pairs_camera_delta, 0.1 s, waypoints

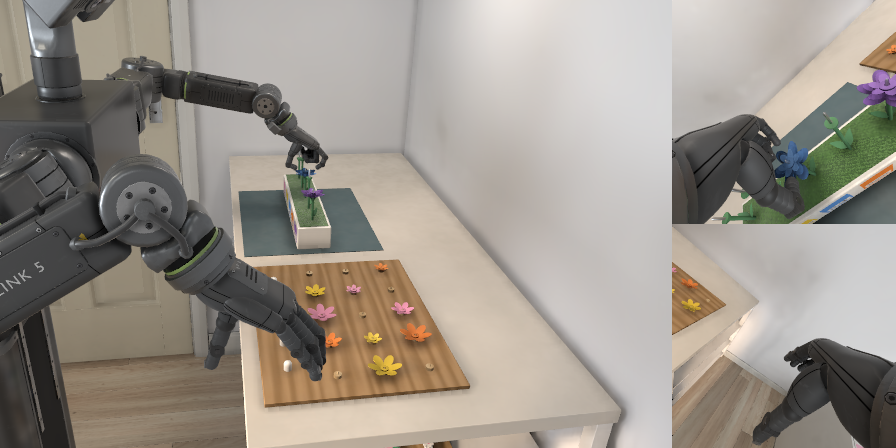R -72 133 594, -4 91 42, 100 0 9, 81, tips 13 -10 103, 18 89 104, 3 90 105, -11 90 102, -24 88 86. L -76 -136 1536, -4 91 42, -98 4 -19, 30, tips 13 -11 91, 13 -69 92, 5 -37 62, -8 -34 55, -18 -33 50. Base. Camera 661, 4 -91 -42

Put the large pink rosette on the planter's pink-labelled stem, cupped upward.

R: position x=+0 y=+0 z=+0 | L: position x=+2 y=-22 z=-24 grip=-1 thumb thumb_x=+0 thumb_y=+0 thumb_z=+0 index index_x=+0 index_y=+1 index_z=-1 middle middle_x=+0 middle_y=+0 middle_z=+0 ring ring_x=+0 ring_y=+0 ring_z=+0 little little_x=+0 little_y=+0 little_z=+0 | base forward=+0 left=-1 turn_left=+0.0
